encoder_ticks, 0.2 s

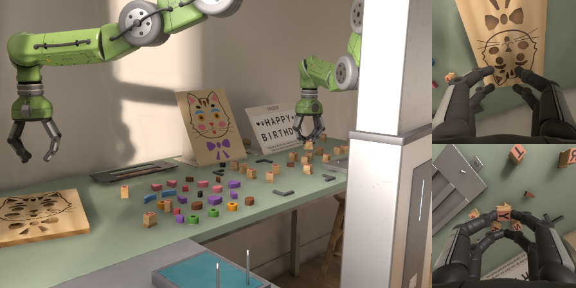R joints 35 -27 44 80 139 122 55, 335 -370 849, -2 4 -100, 67 74 2, 17, tips 18 -16 145, 18 17 145, -18 5 141, -18 -5 141. L joints 31 46 10 29 148 103 -9, 583 499 912, 0 0 -100, 58 82 0, 34, tips 18 25 147, 18 -25 146, -18 -25 146, -18 25 146. Torso joints 816. Base. Camera -451 948 1170, 67 -71 -22, -73 -68 0
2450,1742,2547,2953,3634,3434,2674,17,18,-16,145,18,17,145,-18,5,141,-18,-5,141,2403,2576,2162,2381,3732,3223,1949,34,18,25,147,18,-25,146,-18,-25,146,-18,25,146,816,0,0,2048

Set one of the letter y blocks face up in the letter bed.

2587,1739,2536,2972,3621,3441,2771,2,18,8,134,18,-17,127,-18,-15,129,-18,16,129,2403,2576,2162,2381,3732,3222,1949,34,18,26,147,18,-25,146,-18,-25,146,-18,25,146,816,0,0,2048
